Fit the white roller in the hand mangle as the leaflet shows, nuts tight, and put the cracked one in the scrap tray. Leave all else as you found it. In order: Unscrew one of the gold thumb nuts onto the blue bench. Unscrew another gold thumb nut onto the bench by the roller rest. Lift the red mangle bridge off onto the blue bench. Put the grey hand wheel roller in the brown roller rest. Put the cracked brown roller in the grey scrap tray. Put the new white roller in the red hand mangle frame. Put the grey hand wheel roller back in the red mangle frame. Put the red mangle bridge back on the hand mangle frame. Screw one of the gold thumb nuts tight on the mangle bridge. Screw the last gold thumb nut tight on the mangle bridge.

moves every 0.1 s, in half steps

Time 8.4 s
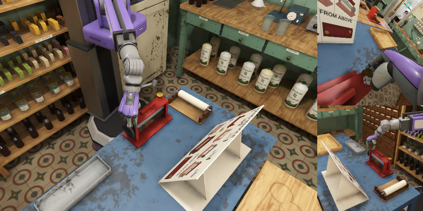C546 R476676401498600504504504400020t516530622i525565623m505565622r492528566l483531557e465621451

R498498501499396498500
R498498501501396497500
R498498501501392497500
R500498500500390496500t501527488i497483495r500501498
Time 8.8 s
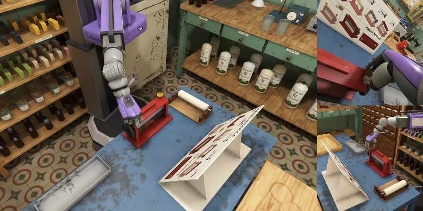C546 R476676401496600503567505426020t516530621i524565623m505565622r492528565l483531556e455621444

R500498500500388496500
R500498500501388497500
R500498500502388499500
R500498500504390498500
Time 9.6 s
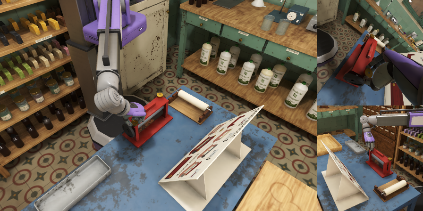C546 R475676401498600496570504572020t515530621i524565623m505565622r492529564l483531556e455622407

R500498500504424500500
R501498502503468501500
hold
hold
Rt502524490i497486496m500488495
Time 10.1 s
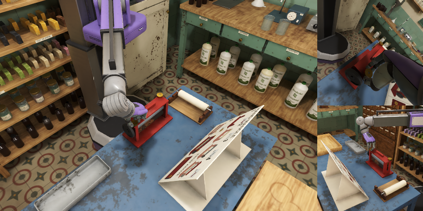C546 R476675401498600497551504586021t515529621i524565623m505565622r492529564l483531556e462622402

Rt500510497i499494499m500495498
Rt500499500i501500500m500501500r500501500
R500498500500502500500i501501500r500500501
R500498500500506500500i500501500m500501500r500500499
R498498501500518500500t500500499i499501500m500501500r500500499
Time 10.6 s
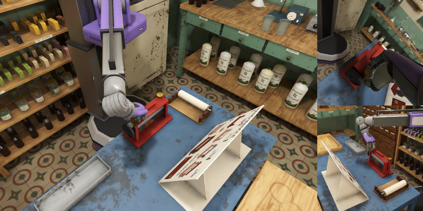C546 R476675401498600497554504584025t515527622i525567623m505567623r492529564l483531556e462622401

R499498503500556500500t500498500i499502500m500502500r500500499
R501498502500592500500t500494500i500506500m500506500r500500503l500500502
R501498502500610500500t500494500i499508499m501507500r499501505l500500504
R498498501499616498500t500496500i500505500m501505500r499501505l499500507
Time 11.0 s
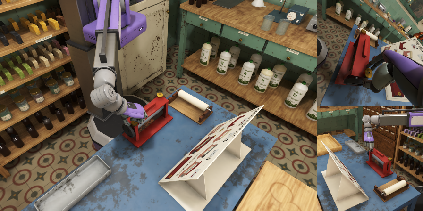C546 R476675401496600500595504532037t515522622i524574623m505573623r492529568l483531559e452622411

R499498503497614499500m501501500l500501510
R501498502497614499500i500499500r500500506l500500505
R501498502497616499500r500500506l500501503
R501498502497616499500l500501502
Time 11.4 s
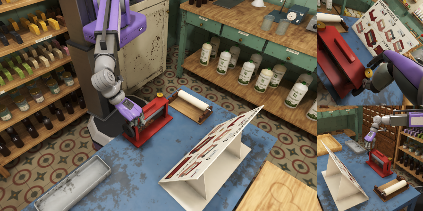C546 R475676401497600503587504450037t515521622i524573623m506573623r492530575l482532566e449621432

R499498503498614501500r499502504l500501505
R501498502498612501500
R500498500496614502500
R500498500496610502500
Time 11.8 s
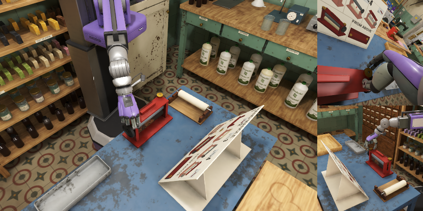C546 R475676401500600505522505402037t515521622i524573623m506573623r491532578l482532570e459621448

R503498501496612502500l500500501
R503498501497612504500
R502496499499614503500
R499496498499616503500
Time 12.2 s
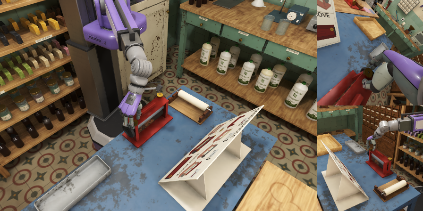C546 R476675401504600503442505418037t515521622i524573623m506573623r491532579l482532570e476621449

R499498498500616504500
R500498500502614504500
R500498500501614502500
R500498500501616502500
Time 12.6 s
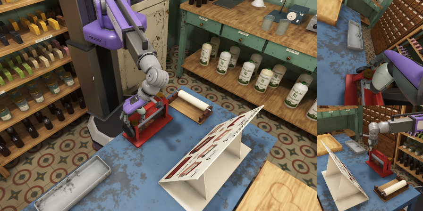C546 R476676401505600499401505489037t515521622i524573623m506573623r491532579l482532570e490622434

R500498500503616501500
R500498500503608501500
R498498501504572503500
hold
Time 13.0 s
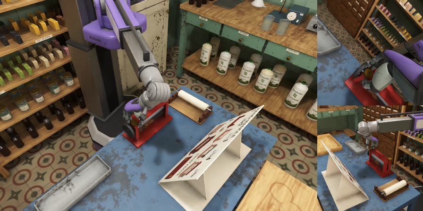C546 R475675401503600497414503550037t515521622i524573623m506573623r491532579l482532570e491622415

hold
R501498502502500499500
hold
Rt500501500m500499500
Rt500504500i500497500m500496500
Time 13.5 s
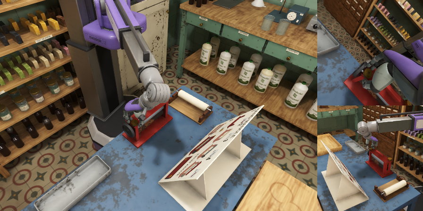C546 R476675401503600498414503551037t515521622i524573623m506573623r491532579l482532570e491622414

Rm500496500
Rt500504500m500496500
Rt500503500i500497500m500496500
R500498500499498498500t500503500m500496500
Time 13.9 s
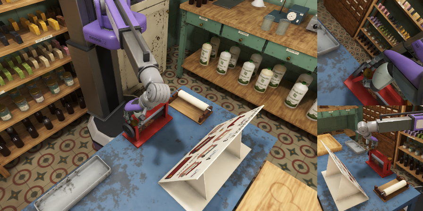C546 R476675401503600498414503551029t515525622i524570623m506568623r491532579l482532570e491622414

Rt500503500i500497500m500496500
R499498503500496500500t500504500i500497500m500501500
R501498502500492500500t500499500i500497500m500501500
R500498500500480500500i500497500
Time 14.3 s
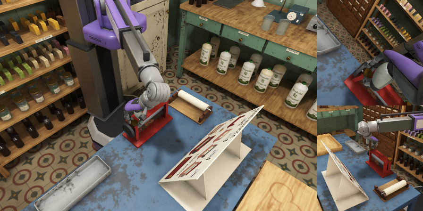C546 R476675401503600498412504547025t516527622i524567623m506568623r491532579l482532570e491622415

R498498501500466500500t500504499i500499500m500497499
R498500501500436500500t501515496i499494499m500491498r501499496l501500498
R501500502498406501500t502525491i498490497m500487495l502499496
R501498502498392501500t502527490i498487497m500487495r500499496
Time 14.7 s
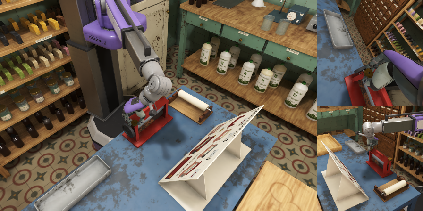C546 R476675400504600500400504504022t517529622i524566623m506566623r492531576l482532568e492622426

R499498503498390501500m499486495r500499496l502499496
R499498503497388499500t500525490i498487497r500499496l501499496
R499498503499388498500r500499496l501499496
R499498503499388498500m500486494r500499496l501499496
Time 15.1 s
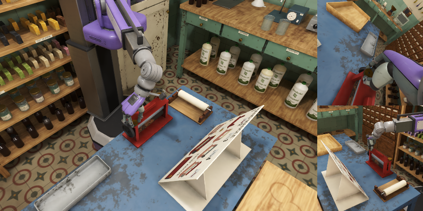C546 R476675401503600504429505430021t518529622i523565623m505566623r492530572l484530563e482621444

R499498503497388499500r500499496l501500497
R499498503497392499500
R498498501497394499500t499525490r500499496l500500498
R496500502498394496500
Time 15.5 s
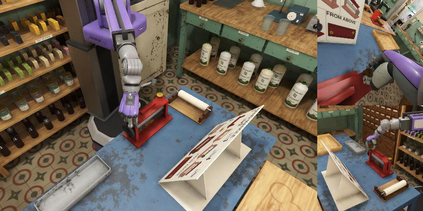C546 R476675401499600505502505400021t517529622i523565623m505566623r492529569l484530559e466621450

R496500502498394496500t498525490r500500496l500501498
R498498501499394498500
R497498499499390498500r500500496
R497500499501388497500
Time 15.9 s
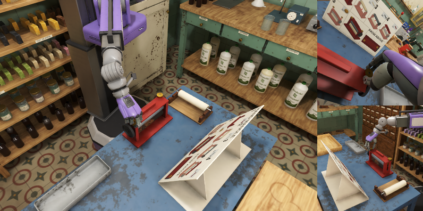C546 R476675401496600502572504431021t516529622i523565623m505566623r492529566l483531557e452621441

R499500498501386497500
R499498498501388497500
R499498498502390499500
R501500497502386499500
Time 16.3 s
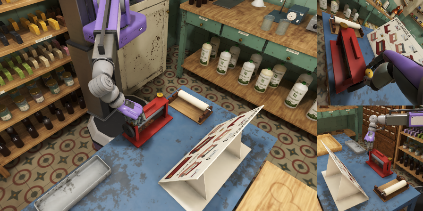C546 R476675401496600499600504506021t516529622i523565623m505566623r492528565l483531557e449621421

R501500497504388498500
R501500497504388498500
R502500499503388501500t498525490i499488497
R502498499503420501500
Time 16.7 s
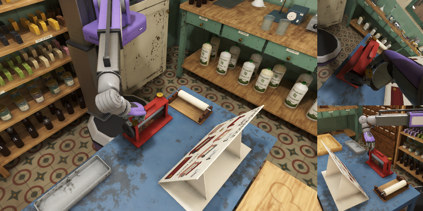C546 R475675401498600496557504582021t516529622i524565623m506566623r492528565l483531557e461622402

R504498498503464501500
hold
hold
R503500501500502500500t498517494i498493498m500491497
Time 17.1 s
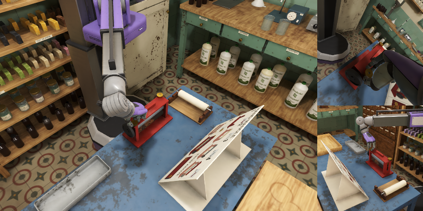C546 R475675401498600497550503586021t516529622i524565623m506566623r492528565l483531557e462622401

Rt499504499i500498500m500498500r500500499
Rt500499500i500501500m500501500r500501500l499500500
R502500499500502500500r499500500l499500500
R502500499500506500500i500501500m500501500r500500499l501500500
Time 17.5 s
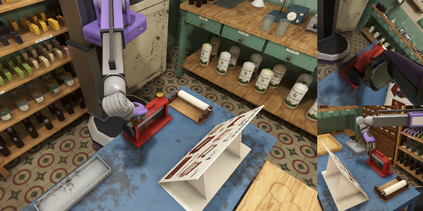C546 R476675401498600497552503585025t516527622i525567623m506568623r492529565l482531556e461622401

R503498501500518500500t499500500i500501500m500501500r500499500l501500500
R501498502500556500500t499497500i500503500m500504500
R498498501500594500500t499493500i499507500m500506500r500500503l500500502
R499498503500610500500i499506500r500501506l500500508
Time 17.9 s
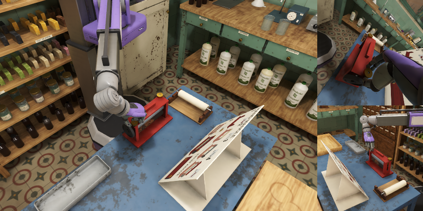C546 R476675400496600498585504552034t515523622i524572623m506572623r492528567l483531557e455622407

R499498503500614500500t499497500l500499509
R501498502499616498500l499501509
R499498503499616498500t500501500r499502505l500501504
R499498503497616499500r499502505l500501503
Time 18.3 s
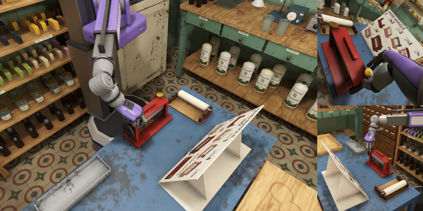C546 R475675401496600503595504470038t515521622i524574623m506574623r492530574l482531566e448622426

R501498502498614501500m501500500l500501502
R501498502498616501500r500501503l500501502
R500498500496614502500l500501502
R501496502496614502500r500500501l500501503
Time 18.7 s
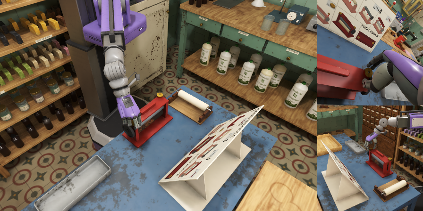C546 R475676401499600505541505409037t515521622i524574623m507574623r492531578l482532568e455621445

R501496502496610502500
R501498502498610501500
R502498499499612503500
R501498497499616503500
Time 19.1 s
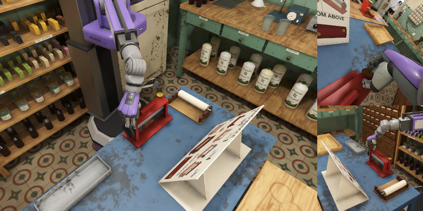C546 R476675401503600504461505408037t515521622i524574623m507574623r491531578l482532570e471621450

R499498498499616503500
R500498500500616504500
R500498500502616504500
R500496500502614504500
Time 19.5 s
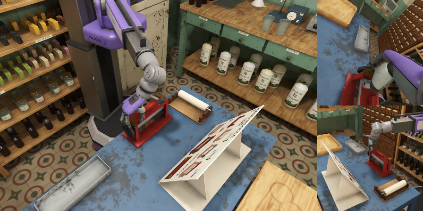C546 R476675401505600501405505469037t515521622i524574623m507574623r491531578l482532570e487621438

R500496500502614504500
R500498500503614501500
R498500501503610501500
R498498501503574501500
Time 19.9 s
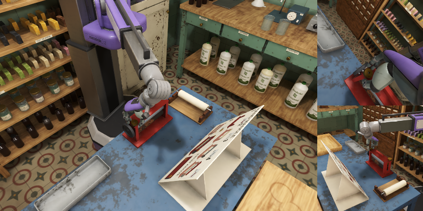C546 R476675401504600497411504545037t515521622i524574623m507574623r491531578l482533570e492622418

R500496500503530501500
hold
hold
Rt500502500i500498500m500498500
R499500503t500505500i500495500m500494500
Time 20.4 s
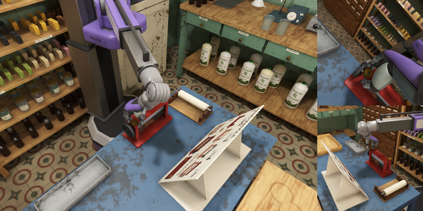C546 R476675401503600498414504551037t515522622i524573623m507574623r491531578l482533570e491622414

R499500503500498500500t500505500i500494500
Rt500505500i500494500m500494500
R498498501t500505500i500494500m500494500
R498498501500498500500t499500500i500494500m500494500
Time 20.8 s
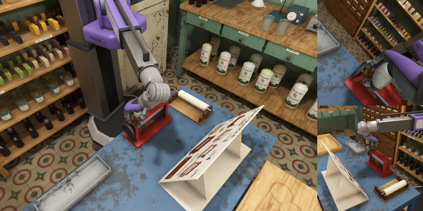C546 R476675401503600498414504550026t515526622i524567623m507567623r491531578l482533570e491622415

R498498501500494500500t500505499i500497500m499497499
R500500500500490500500t502516494i499493498m499493496r500499496l501499498
R500500500500480500500t503527490i498489497m499489495l501499496
R501498502500464500500t503528488i498487496m500487494r500499496l502499496
